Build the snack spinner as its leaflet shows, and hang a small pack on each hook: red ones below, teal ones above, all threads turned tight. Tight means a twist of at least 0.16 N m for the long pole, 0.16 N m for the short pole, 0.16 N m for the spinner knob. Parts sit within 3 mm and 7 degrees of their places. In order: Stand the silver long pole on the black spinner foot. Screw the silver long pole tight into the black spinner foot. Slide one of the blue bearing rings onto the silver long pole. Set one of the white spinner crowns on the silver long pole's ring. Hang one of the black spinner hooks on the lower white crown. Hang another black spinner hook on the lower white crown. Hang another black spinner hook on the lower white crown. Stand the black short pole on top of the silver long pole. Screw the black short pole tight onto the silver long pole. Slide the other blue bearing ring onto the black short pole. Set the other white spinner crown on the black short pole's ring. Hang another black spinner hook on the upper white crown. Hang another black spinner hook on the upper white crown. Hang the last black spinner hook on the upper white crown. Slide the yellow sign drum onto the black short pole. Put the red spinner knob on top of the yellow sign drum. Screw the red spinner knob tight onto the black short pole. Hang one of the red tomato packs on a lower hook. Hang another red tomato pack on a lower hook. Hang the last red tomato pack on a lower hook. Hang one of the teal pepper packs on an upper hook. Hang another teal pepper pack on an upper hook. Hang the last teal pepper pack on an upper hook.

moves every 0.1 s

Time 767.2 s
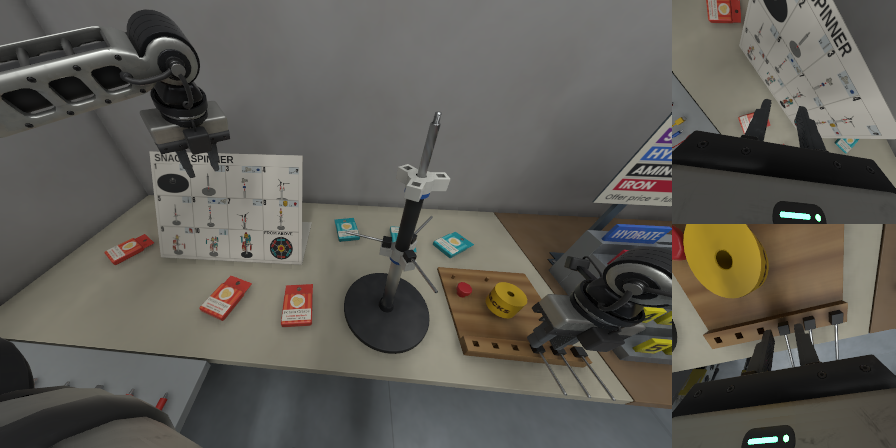C540 R596615294500600503599500490029e621530232 L428553356473591532577500564036e387518295 E520540

R500516499e499503504
R500508500e499502503
hold
hold
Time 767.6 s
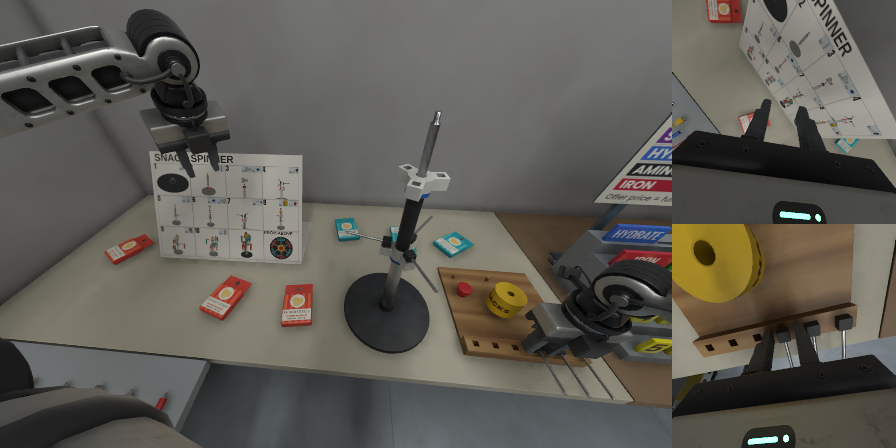C540 R596619294500600503599500489029e620531234 L428553356473591532577500564036e387518295 E520540

hold
R500500500500500500471
hold
hold
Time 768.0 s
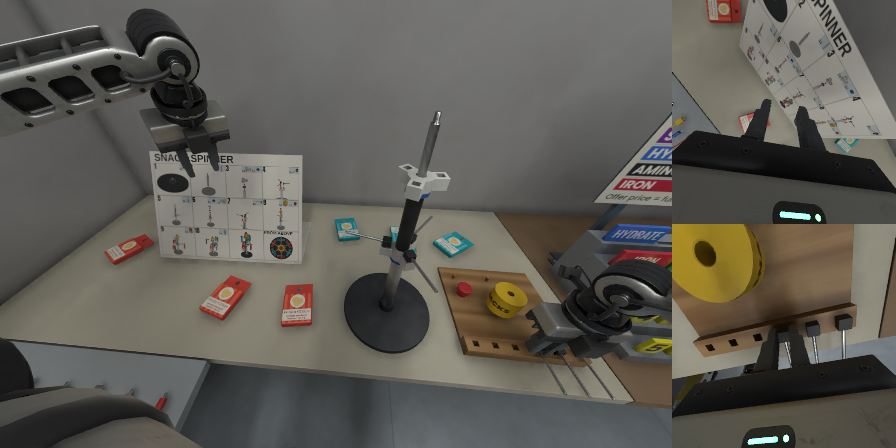C540 R596619294500600503599500489015e620531233 L428553356473591532577500564036e387518295 E520540

hold
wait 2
R500493500
R500483500
R499470500500499500500
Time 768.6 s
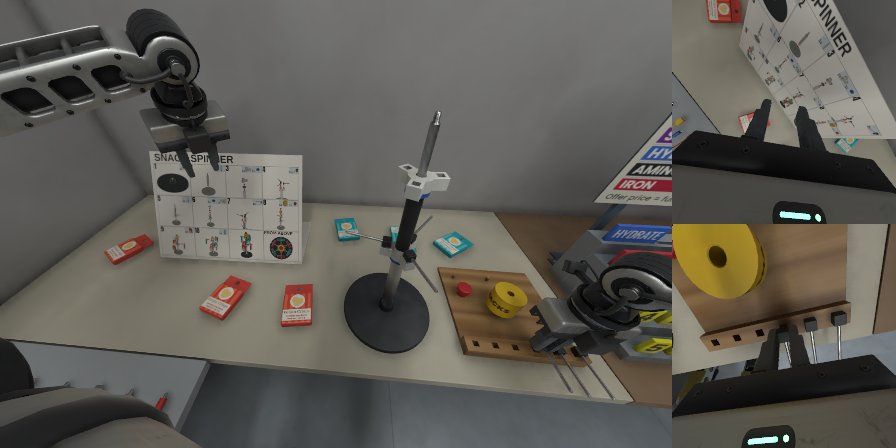C540 R596614294500600503599500490015e621530232 L428553356473591532577500564036e387518295 E520540

R496459501500497500500
R489453505500491500500
R481451508499485500500
R472451512499478500500e492477516
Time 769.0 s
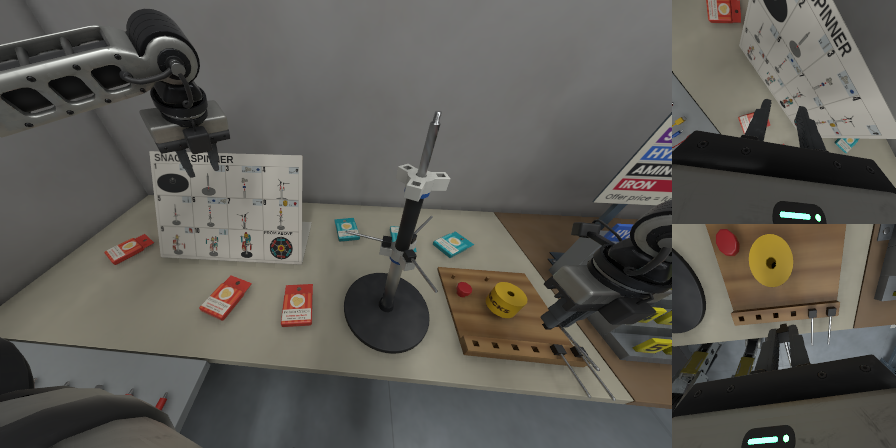C540 R590593297500600503600500507015e621523231 L428553356473591532577500564036e387518295 E520540

R465452515499472500500
R462452516499470500500
R462452516499469500500
R462452516500469500500
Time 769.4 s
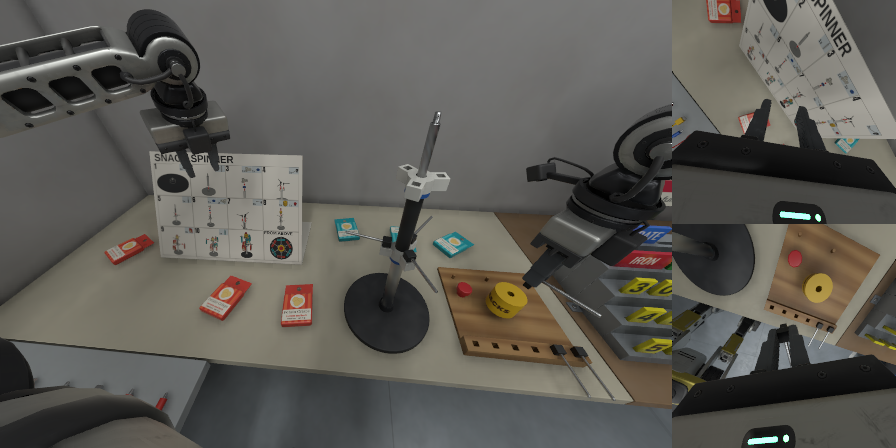C540 R573571304499600502585500552015e615513242 L428553356473591532577500564036e387518295 E520540

R462452517500469500500
R462452517499469500500
R462452517499469500500e470476526
R462452517500469499500
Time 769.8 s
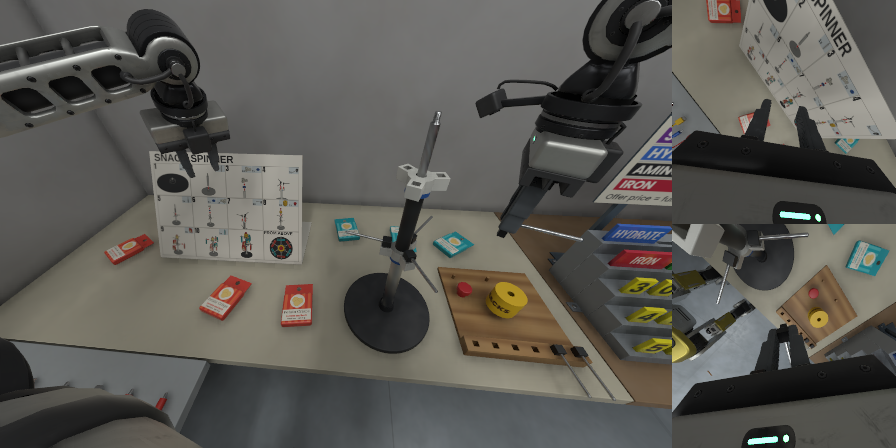C540 R556549311499600500552500586015e603503254 L428553356473591532577501564036e387518295 E520540

R463452516500469499500
R464453516500470500500
R466457515500472500500
R475468511500479500500
